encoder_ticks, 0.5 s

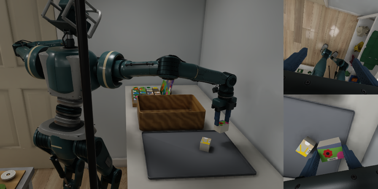R joints 59 117 -84 71 -70 74 -95, 131 -744 120, 0 -1 -100, 74 -67 1, 55. L joints 101 65 -91 121 -81 95 -99, 379 263 191, 0 0 -100, 42 -91 0, 110. Torso joints 404. Base. Camera -935 -716 630, 88 31 -35, 34 -94 1
2723,3374,1094,2861,1246,2889,969,55,3199,2784,1012,3421,1127,3132,924,110,404,0,0,2048

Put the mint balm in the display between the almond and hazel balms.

2661,3433,1283,3103,1223,2962,1439,53,3200,2784,1012,3420,1128,3132,924,110,404,0,0,2048
